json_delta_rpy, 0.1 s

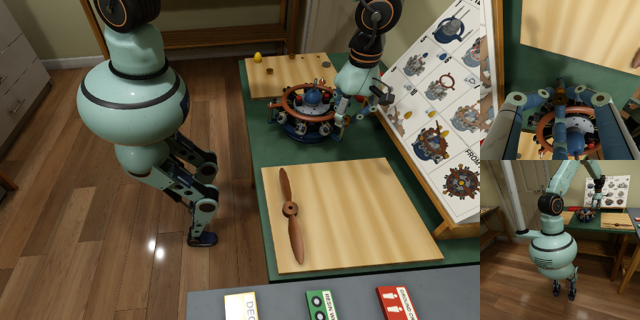R 478 -265 905, 0 0 -100, -96 28 0, 19, tips 0 -17 145, 15 9 145, -15 9 145. Base. Camera 194 -765 1342, 3 67 -74, 100 -8 -4

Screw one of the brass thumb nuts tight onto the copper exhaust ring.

{"arm": {"position": {"x": 0.0, "y": 0.0, "z": 1.2}, "rotation": {"roll": 0.0, "pitch": 0.0, "yaw": 5.8}, "thumb": {"thumb_x": 0.0, "thumb_y": -5.8, "thumb_z": 1.6}, "index": {"index_x": 6.7, "index_y": 4.5, "index_z": 2.6}, "middle": {"middle_x": -7.2, "middle_y": 3.6, "middle_z": 2.7}}}
